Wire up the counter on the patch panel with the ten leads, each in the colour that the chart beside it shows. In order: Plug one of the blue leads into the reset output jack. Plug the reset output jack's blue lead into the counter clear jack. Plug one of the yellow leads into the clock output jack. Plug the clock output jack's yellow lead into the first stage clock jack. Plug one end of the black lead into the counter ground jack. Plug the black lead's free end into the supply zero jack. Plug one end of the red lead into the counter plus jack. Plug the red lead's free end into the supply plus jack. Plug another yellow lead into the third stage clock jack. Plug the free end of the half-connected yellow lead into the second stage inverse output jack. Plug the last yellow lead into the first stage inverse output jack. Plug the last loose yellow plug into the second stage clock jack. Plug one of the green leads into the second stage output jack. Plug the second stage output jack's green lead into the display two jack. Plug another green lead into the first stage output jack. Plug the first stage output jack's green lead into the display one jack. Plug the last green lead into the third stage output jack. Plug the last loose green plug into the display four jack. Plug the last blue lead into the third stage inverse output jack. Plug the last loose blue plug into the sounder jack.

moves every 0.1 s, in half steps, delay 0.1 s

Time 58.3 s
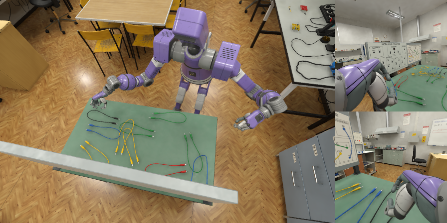C560 R373731392486582445401486504010t518530607i518565608m506544574r490541566e450738461 L582697342434575504554543573010t517471606i517435608m506456574r490460566e637721410

hold
L500502500
B500501505
B500505517
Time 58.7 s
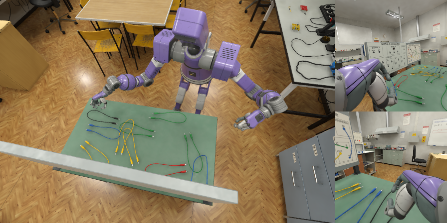C560 R373731392486582445401486504010t518530607i518565608m506544574r490541566e450738461 L582698342434575505554542573010t517471606i517435608m506456574r490460566e637722410

B500510533
B500516548
B500519559
B500521566
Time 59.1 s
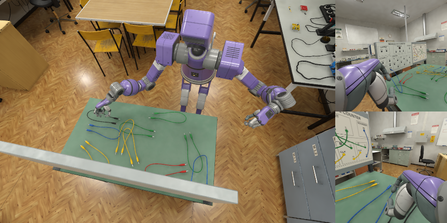C560 R390731368494582443401486491010t518530607i518565608m506544574r490541566e456738446 L604698346434575496544542579010t517471606i517435608m506456574r490460566e649722421

B499522570
B499522570
B499520564
B500518556
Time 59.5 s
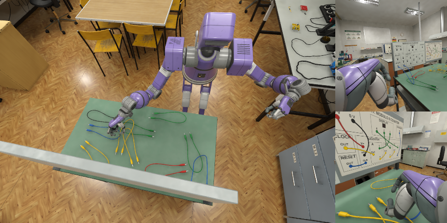C560 R417731339504582443405486473010t518530607i518565608m506544574r490541566e466738431 L631698357436575484529542586010t517471606i517435608m506456574r490460566e660722436

B500513541
B500508527
hold
hold
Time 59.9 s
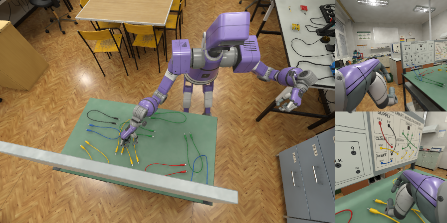C560 R436731324510582444408486463010t518530607i518565608m506544574r490541566e477738419 L647698365438575477519542589010t517471606i517435608m506456574r490460566e668722449

hold
hold
hold
hold
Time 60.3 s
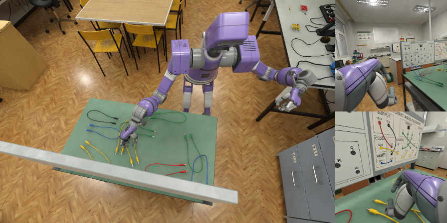C560 R435731325510582444408486463010t518530607i518565608m506544574r490541566e477738419 L646698365438575478519542589010t517471606i517435608m506456574r490460566e668722449

hold
R508514482
R516528464498500500500
R520542454
R520550454
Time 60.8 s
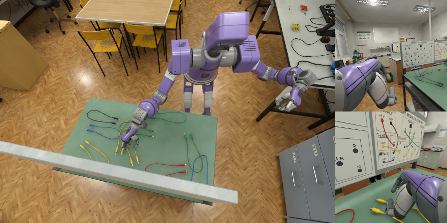C560 R437734321510582443408486463010t518530607i518565608m506544574r490541566e478739417 L646698365438575478519542589010t517471606i517435608m506456574r490460566e668722450

R516554462500502500500
R514552470
R508546482500502502500
R506538490
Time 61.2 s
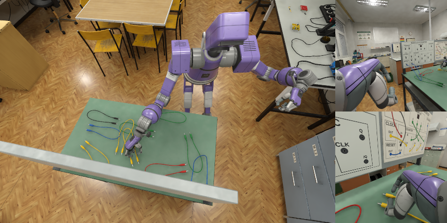C560 R440745313510582443408486464010t518530607i518565608m506544574r490541566e483740414 L646698365438575478519542589010t517471606i517435608m506456574r490460566e668722449

R502530496
R500522498
R500518500
R500516500t500502500i500497500
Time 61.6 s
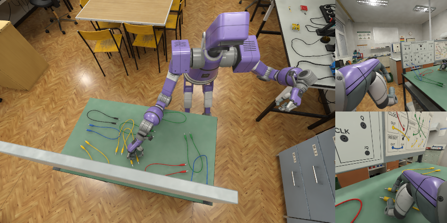C560 R441752311509582443408486465010t518530607i518565608m506544574r490541566e486741414 L646698365438575478519542589010t517471606i517435608m506456574r490460566e668722450

R500514500t500504500i501495500
R500510500i501495500
R500506500t500503500i501495500
Ri500495500
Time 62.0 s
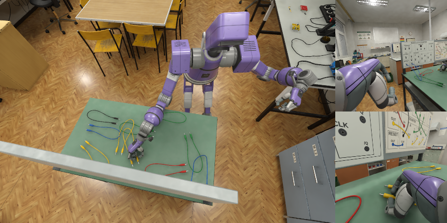C560 R441755311509582443408486465005t518533607i518561608m506544574r490541566e486741415 L646698365438575478519542589010t517471606i517435608m506456574r490460566e668722449

R500502500t500502499i500495500
R500504500t500502500i500495500
R500506500t500499499i500499499
Rt500505497i501493496m500500499r500500499
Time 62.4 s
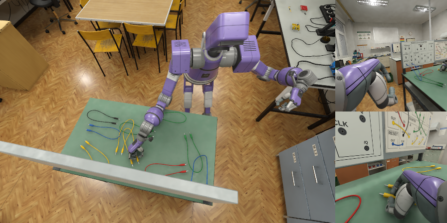C560 R441755311509582443408485465001t518534607i518556609m506544574r490541566e486741415 L646698365438575478519542589010t517471606i517435608m506456574r490460566e668722449

R500498500t501512493i503488492m500500497r500500497
R500490502t501516491i503484490
R500488500t501514493i503486492m500500497r500500497
Rt500509496i502490495m500500497r500500497
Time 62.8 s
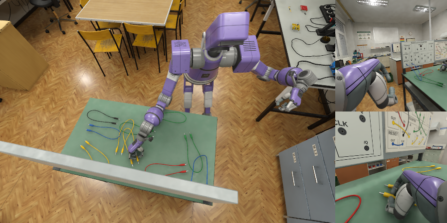C560 R441755311509582443408486465000t518535606i518556608m506544572r490541563e486741415 L646698365438575478519542589010t517471606i517435608m506456574r490460566e668722450

Rt500507496i501492495m500500497
Rt500507496m500500497r500500497
R500498500t501508495i502491494m500500497r500501497
R500488502t501511494i503489493m500500497
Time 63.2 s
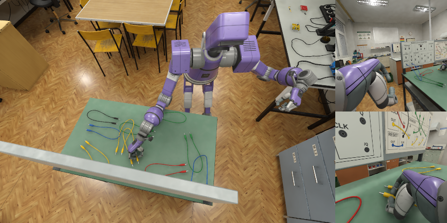C560 R441754311509582443408486465000t518534606i518556609m506544568r490541560e486741415 L646698365438575478519542589010t517471606i517435608m506456574r490460566e668722449

R498476504m500500497r500501498
R492454512m500500497r500501498
R484434522498500498500m500501498
R468422544494500492500r500501499
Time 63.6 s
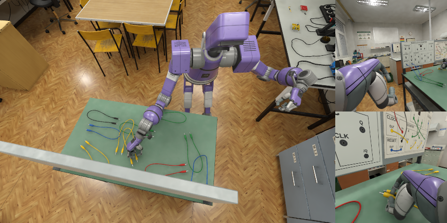C560 R440747313509582443408485465000t518534606i519555609m506544564r490542557e485741415 L646698365438575478519542589010t517471606i517435608m506456574r490460566e668722450

R455420564488500486500m500501499e454490534
R447430578482498482500t501514493i503486491e456494546
R441438586478498478500t501516491i503484489
R439444590476500474500t502518489i504482487
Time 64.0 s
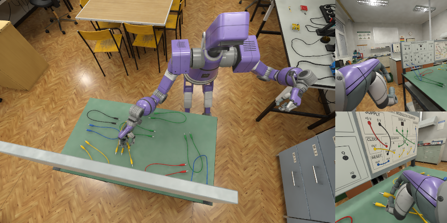C560 R430731327518574435407492465001t518535606i519555609m506545563r490543556e477739421 L646698365438575478519542589010t517471606i517435608m506456574r490460566e668722449

R439446592474500472500i504483487
R441450594472500470500t501513493i502487491m500501499r500501499
R441450596468500468500t500511494i502489493
R447452594468500466500t501514493i503486491
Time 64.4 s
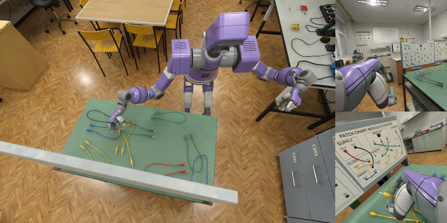C560 R417718346531554422406505466001t518535606i519556609m506545562r490543556e471738430 L646698365438575478519542589010t517471606i517435608m506456574r490460566e668722449

R449448594466500464500t501513493i501487491
R453442590466500464500t501512493m500499500
R455436586466500464500i501488492
R463424576466500466500t502511494
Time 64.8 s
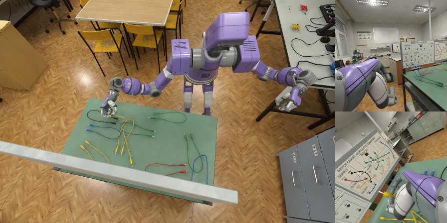C560 R407705366542523412410521463001t518535606i520555609m506545562r490544555e467736433 L646698365438575478519542589010t517471606i517435608m506456574r490460566e668722449

R473410564468500468500
R484398542472500470500m500500501
R494390522478500476500e464462478
R506386504484502482500
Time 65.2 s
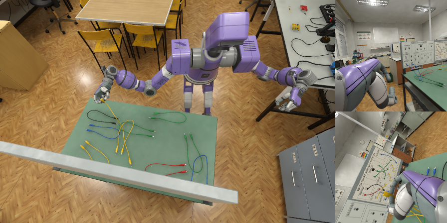C560 R402684377544493410416533457000t518535606i522555609m506545562r490544555e460730433 L646698365438575478519542589010t517471606i517435608m506456574r490460566e668722449

R518382488488500488500
R528386472494500494500t502514492i499487491r500499501
R536394462t503516491i500485489
R548404450t503518489i501483487
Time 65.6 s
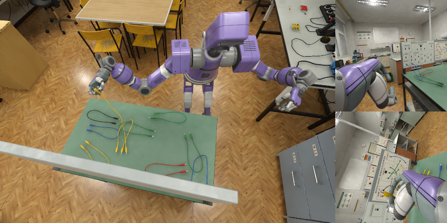C560 R406660374543484411418536455000t518535606i521555609m506545563r490543556e452721428 L646698365438575478519542589010t517471606i517435608m506456574r490460566e668722450

R558414440t504520487i503481485
R565434431t504522485i505479484
R573442423t503523484i505479483
R577460419t503523485
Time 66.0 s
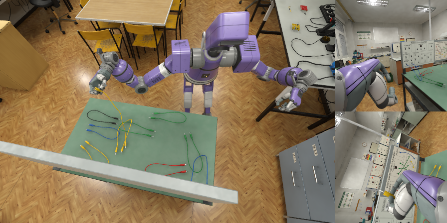C560 R419643361543485411418536455000t519535606i519555608m506545563r490543556e447712426 L646698365438575478519542589010t517471606i517435608m506456574r490460566e668722450

R581470415
R583480415
R579484419
R569490431
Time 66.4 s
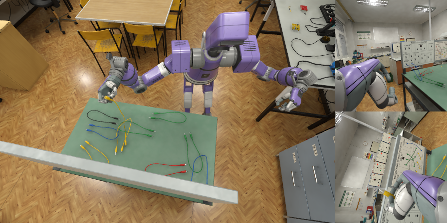C560 R437636343543484411418536455000t519536606i519555608m506545563r490543556e444707422 L646698365438575478519542589010t517471606i517435608m506456574r490460566e668722450

R554494448
R528498472
hold
R500500500
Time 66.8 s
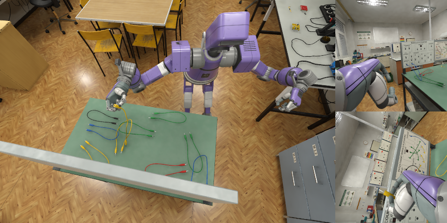C560 R446635334542484411418536455000t519536606i519555608m506545563r490543556e443703420 L646698365438575478519542589010t517471606i517435608m506456574r490460566e668722450

hold
hold
hold
hold
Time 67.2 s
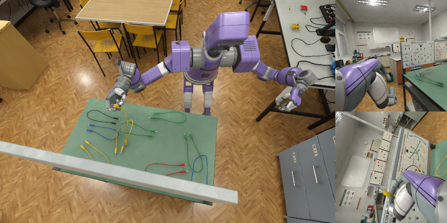C560 R446635334543484411418536455000t519536606i519555608m506545563r490543556e443703420 L646698365438575478519542589010t517471606i517435608m506456574r490460566e668722450

hold
hold
hold
hold
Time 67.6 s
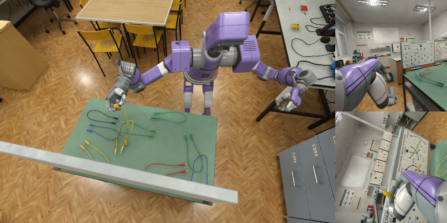C560 R446635334543484411418536455000t519536606i519555608m506545563r490543556e443703420 L646698365438575478519542589010t517471606i517435608m506456574r490460566e668722450

hold
hold
hold
hold
R500476516
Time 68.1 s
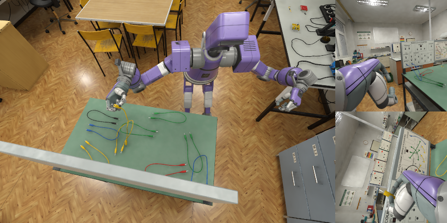C560 R446635334543484411418536455000t519536606i519555608m506545563r490543556e443703420 L646698365438575478519542589010t517471606i517435608m506456574r490460566e668722450

R500454532
R500442540
R500442540
R500444538
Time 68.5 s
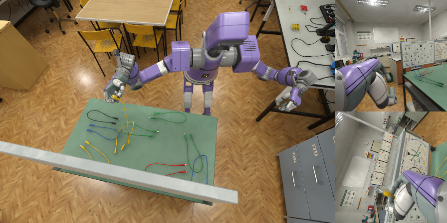C560 R446626340543484411418536455000t519536606i519555608m506545563r490543556e440697420 L646698365438575478519542589010t517471606i517435608m506456574r490460566e668722450

R500444538
R500444538
R500442540
R498446538
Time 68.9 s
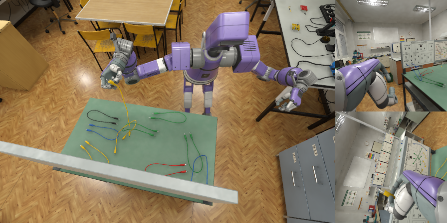C560 R446614348543484411418536455000t519536606i519555608m506545563r490543556e437685424 L646698365438575478519542589010t517471606i517435608m506456574r490460566e668722450

R498448536
R500468522
R500488508
Rt502519488i504481486m500500499r500501499
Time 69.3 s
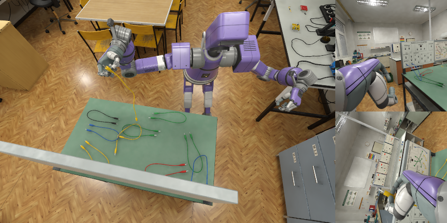C560 R446605355543484411418536455000t519536606i519555608m506545563r490543556e434676429 L646698365438575478519542589010t517471606i517435608m506456574r490460566e668722450

Rt501515491i503485490m500501498r499501498
Rt500510494i502489493
hold
Rm500500501r500500501
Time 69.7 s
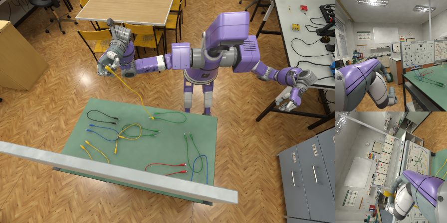C560 R446605355543484411418536455000t518535606i521555609m506546561r489544554e434676429 L646698365438575478519542589010t517471606i517435608m506456574r490460566e668722450

hold
hold
hold
hold
